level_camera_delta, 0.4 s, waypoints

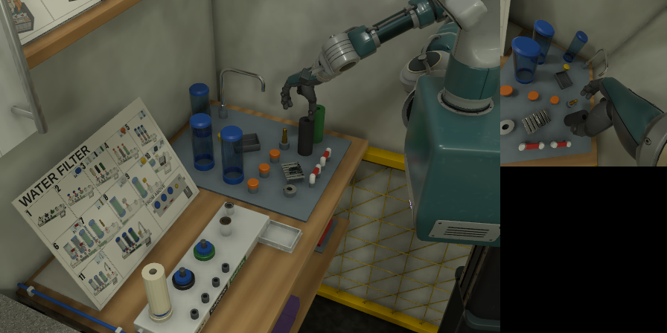R 117 780 1176, 0 100 -1, -69 1 72, 65, tips 15 7 124, 24 87 126, 7 86 125, -10 40 66, -22 39 60. Base. Camera 962, -1 64 77, 100 2 0

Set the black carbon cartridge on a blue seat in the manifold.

R533521538500509500499t500501500i500499500m500500500r500500500l500500500 B500500500
